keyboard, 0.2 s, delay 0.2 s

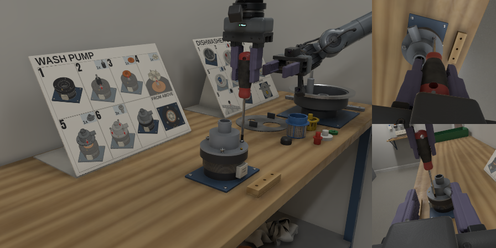R 235 157 941, -64 6 -77, -77 0 64, 46. L 131 143 788, 0 100 0, 80 0 -60, 33. Base. Camera 374, 0 31 95, 100 0 0

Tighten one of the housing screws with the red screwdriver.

L> e24 x33
